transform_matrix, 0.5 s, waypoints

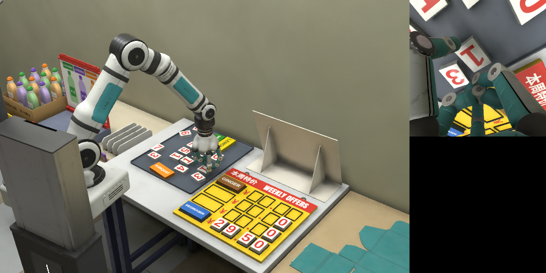R 511 -202 42, 0 0 -100, -19 -98 0, 52, tips 0 -49 147, -14 4 118, 15 21 147, -16 22 147, 20 7 91. Base. Camera -870 -1069 1173, 72 45 -52, 51 -86 -4
matrix: 0.982 -0.187 -0.003 0.511 -0.187 -0.982 0.000 -0.202 -0.003 0.001 -1.000 0.042; gripper: 0.052; thumb: 0.000 -0.049 0.147; index: -0.014 0.004 0.118; middle: 0.015 0.021 0.147; ring: -0.016 0.022 0.147; little: 0.020 0.007 0.091
base: 0.000 0.000 0.000

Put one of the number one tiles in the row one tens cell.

matrix: 0.982 -0.187 -0.004 0.513 -0.187 -0.982 -0.001 -0.202 -0.003 0.001 -1.000 0.022; thumb: 0.000 -0.050 0.147; index: -0.017 0.006 0.113; little: 0.020 0.007 0.093
base: 0.000 0.000 -0.001
